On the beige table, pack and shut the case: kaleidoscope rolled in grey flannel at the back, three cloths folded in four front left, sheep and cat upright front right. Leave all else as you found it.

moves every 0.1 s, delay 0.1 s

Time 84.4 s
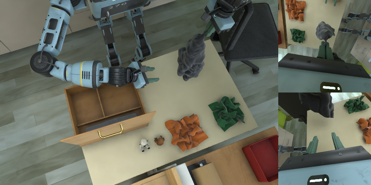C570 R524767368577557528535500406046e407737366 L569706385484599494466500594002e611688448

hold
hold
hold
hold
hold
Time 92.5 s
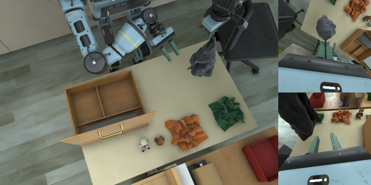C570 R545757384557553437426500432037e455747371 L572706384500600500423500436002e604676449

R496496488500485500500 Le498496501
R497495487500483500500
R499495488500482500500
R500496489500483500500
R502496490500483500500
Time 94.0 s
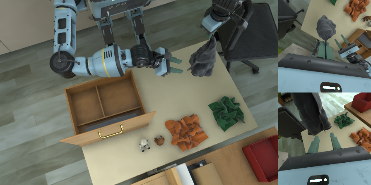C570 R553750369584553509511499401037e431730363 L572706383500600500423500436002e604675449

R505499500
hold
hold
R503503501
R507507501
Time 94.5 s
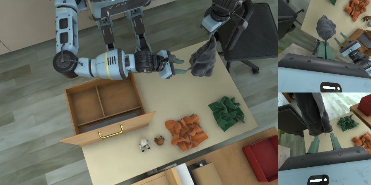C570 R555750369583553514517499401037e433730363 L571706383500600500423500436002e604675449

R511511502
R514513502
R515514502
R514513502
R512511502
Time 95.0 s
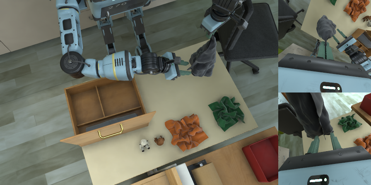C570 R562757371583553514517500402037e440734364 L571706383500600500423500436002e604675449

R508508501
R504504501
hold
hold
R500499499500500500487
hold
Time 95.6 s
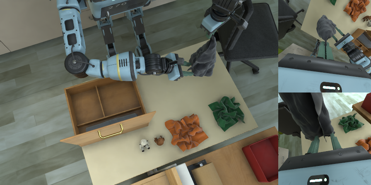C570 R564759371583553514517499401037e442735365 L571706383500600500423500436002e604675449

R500500500
hold
hold
R500500500500500500486
hold
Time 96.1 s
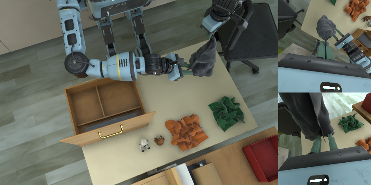C570 R564759371583553514517499402011e442735365 L571706383500600500423500436002e604675449

hold
hold
R500500500500500500495
R500500500500500500490
hold
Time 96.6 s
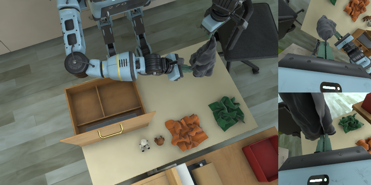C570 R564759371583553514517499401002e442735365 L571706383500600500423500436002e604675449

hold
hold
hold
hold
hold
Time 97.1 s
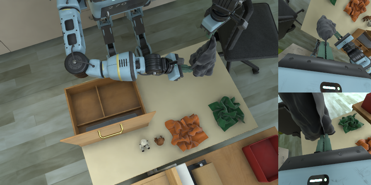C570 R564759371583553514517499401002e442735365 L571706383500600500423500436002e604675449

hold
hold
hold
R497499498499500501500 L502501499500503499500
R494499495498499503500 L504502498500507498500
R491498491497499505500 L505503497499512498500
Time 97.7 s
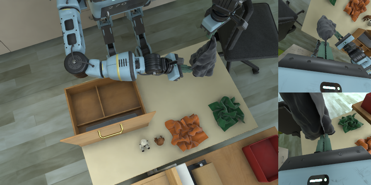C570 R563759370582555514518498402002e442734364 L572707383502600500420501440002e604675449

R489498489496500506500 L507504496498515498500
R488497489496500506500e495484497 L508505495498516497500
R488496490496500507500e496483497 L508505495498517497500
R487496489495500507500 L508505495498517497500
R488497489495500507500 L507506495498517498500
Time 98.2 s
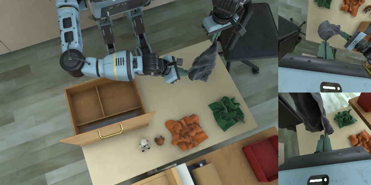C570 R557757364575565509519493402002e439727363 L577709381506600495406504467002e606679449

R489495489496500507500 L507506494498517498500
R489495490496500507500 L507507494498516497500
R489495490495500507500 L506507494498516497500e504503503
R489494490495500507500 L506507494498517498500
R489493490496500506500 L506507494498517498500
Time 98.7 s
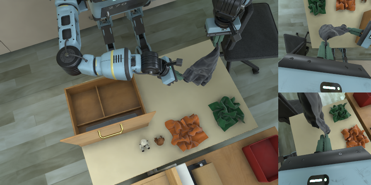C570 R550754358566575503520486403002e438719363 L580713377508599488400507498002e608682450

R490494490496500506500 L506509493498516497500
R490493490496499507500 L506509492498516497500
R490493490496499507500 L505508493498517497500
R491493491495500506500 L505508493498517498500
R492492491495500506500 L504509493498516498500
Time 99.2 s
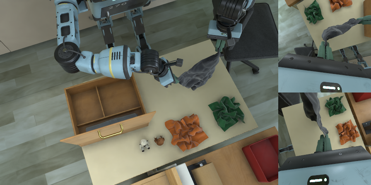C570 R545750352556583497523481404002e438714363 L583718373508598482405513529002e611686450

R492492491496500507500 L504509492498516497500e504505503
R492492491496500507500 L504510492498517497500e503504502
R492492491495500507500 L504510492498517498500
R492491491495500507500 L503510491498517498500
R493490491495500507500 L502509491497517497500
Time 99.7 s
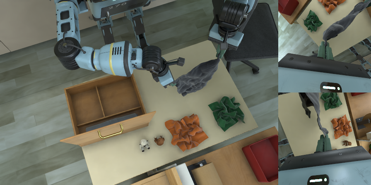C570 R540746347545589490525476406002e441707364 L585723369506597476420519557002e613690450

R493491492496500507500 L501510491498516497500
R493491492496500507500e505485503 L501510491498516497500
R494491492495500506500 L501510490498517498500
R495491492495500506500 L501510490498517498500
R495491493496499507500 L500511490498517497500
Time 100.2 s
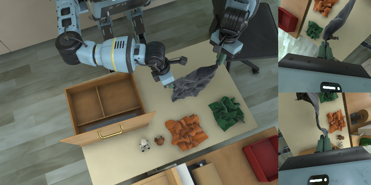C570 R537741343534592482529472409002e444700366 L586728363502595470443526578002e614694449

R495490492496499507500 L499510490497516497500
R495490492495500506500 L499510490498516498500
R497492494496500505500 L499508492498513498500e500503498
R498494496497500504500 L499506494499509498500
L499503498499505499500
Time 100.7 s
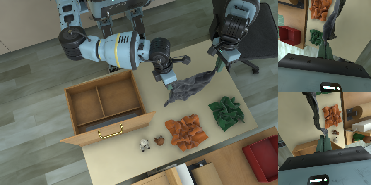C570 R535736339524594476533469411002e448695368 L586733359498594467466531589002e614697447

hold
L500499500
hold
hold
hold
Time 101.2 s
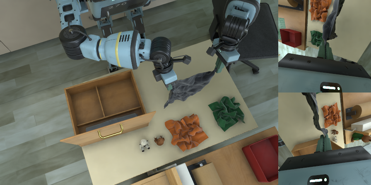C570 R535736339524594475533468411002e448695368 L586733359498594466467531589002e614697448

hold
hold
hold
hold
hold
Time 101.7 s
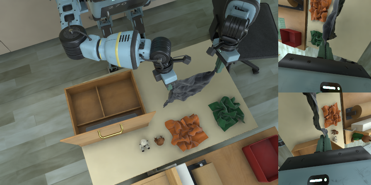C570 R535736339524594475533468411002e448695368 L586733359498594466467531589002e614697448

hold
hold
hold
hold
R500506499 L501507500
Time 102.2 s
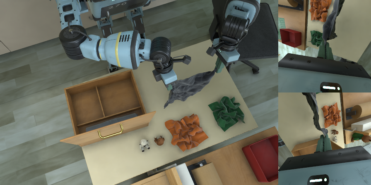C570 R535736339524594475533468411002e448695368 L586733359498594466467531589002e614697448

R499514498 L502515499
R499522498 L502522499
R499526498 L501527500
R498528500 L501528502
R498528504499500500500e494510497 L499528505e505509506
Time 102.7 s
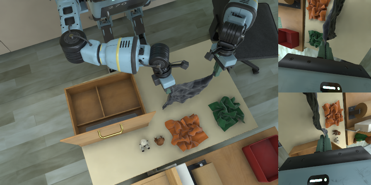C570 R534748339524594476533468411002e446702366 L586745359498594466467531589002e616703448

R497526508e493507497 L497526509499501500500
R495525512499500499500 L496525514
R494525516499500499500 L495525517499500500500
R493525518499500500500 L494524518
R493524517499500500500 L494524519499500499500
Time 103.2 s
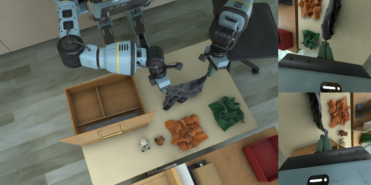C570 R532762346525593473533466412002e442707364 L584759366498593465468533589002e621709454

R493524517499500500500 L494524518e507506513
R494523517498500500500 L494523518499500500500
R494523517 L494522518499500500500
R493523518499500499500 L494524519499501500500
R493521518 L493522519499501499500
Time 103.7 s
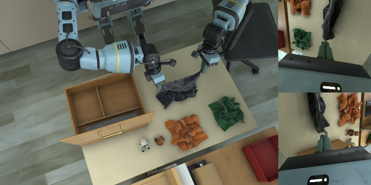C570 R528775355525592471532464413002e439712363 L581772376499593462468535588002e624714461

R493521519499500500500 L493521520499500499500
R493521520499500500500 L493520520499500500500
R493521521 L493520521
R493519520499500500500e501506500 L493519521499500500500
R492519521 L492518522
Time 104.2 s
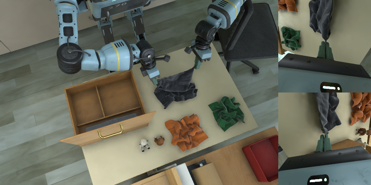C570 R524786366526592469532462413002e438717363 L577783387500592460468537587002e626719466

R492518522 L492517523
R492518523 L492517523
R492516523 L492516523e502505508
R491516523 L492516524
R491516524501500500500 L491515524501500500500
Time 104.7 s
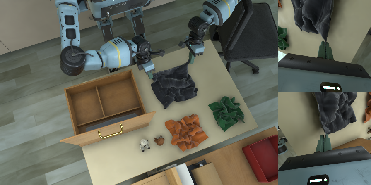C570 R519796379526592469532462413002e439723363 L572793400500592460468538587002e627723472

R492514524e504509501 L491514525502500501500
R492514524502500501500e505507501 L492513525502500501500
R493511521502500501500 L493511521502500501500
R495508514 L495508514502500500500
R497504507501500500500 L497504507
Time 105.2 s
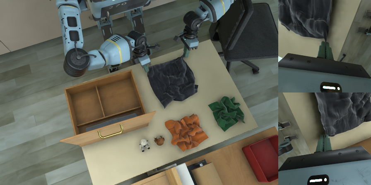C570 R515802391525593472532465412002e442728364 L568799411499593463468534588002e628727476

R499501502
hold
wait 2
R501495497 L501495498
R502490495501500501500 L502490495
R502485492 L503485492501500501500
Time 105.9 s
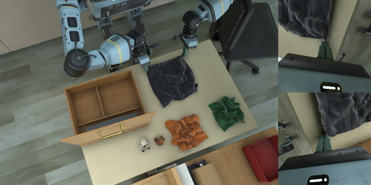C570 R515801390525593473532465412002e441727363 L568798411499593464468534588002e628726476

R503482490502500501500 L504482489502500501500
R505481489 L504481487502500500500
R505481488502500500500 L504482486502500500500
R505482486503500501500 L505482486503500501500
R505482485503500501500 L505482485503500501500
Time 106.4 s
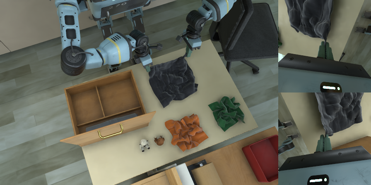C570 R517791384523594476532469411002e438720363 L570788405498594467467531589002e628721473

R506483485503500501500 L505484484503500501500
R506484484503500501500e498488500 L506485483503500501500e497489490
R506487483503500501500e499490500 L506487483503500501500e496489489
R507489482503500501500e499493500 L506489482503500501500
R507491481503500501500 L507491481503500501500
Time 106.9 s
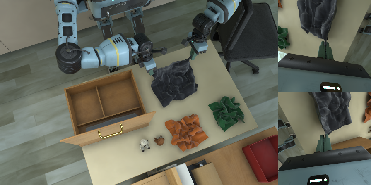C570 R521783376521596482533475409002e437715363 L573780396496596473467524591002e626716467

R508492480503499501500 L507492480504500501500
R508494480504500501500 L507495480504500501500
R507497479504500501500 L507498479503500501500
R507501480503500501500 L507502480503500501500
R507505480503500502500 L507505481504500501500
